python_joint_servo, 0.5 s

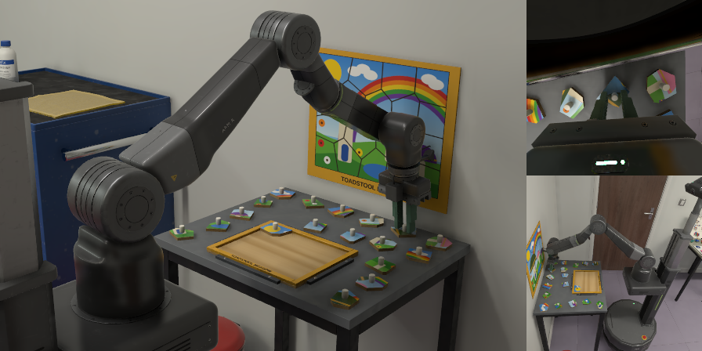R joints 5 66 52 0 54 2, 750 -130 823, 13 -2 -99, -13 -99 0, 23. Torso joints 458. Base. Camera -597 -908 1454, 70 63 -32, 67 -74 1
arm.servo_j([0.091, 1.152, 0.909, -0.006, 0.944, 0.043])
arm.gripper.move(0.023)
torso.move(0.458)
base.move(0.000, 0.000, 0.000)

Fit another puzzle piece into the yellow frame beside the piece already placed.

arm.servo_j([0.091, 1.135, 0.908, -0.007, 0.962, 0.044])
arm.gripper.move(0.000)
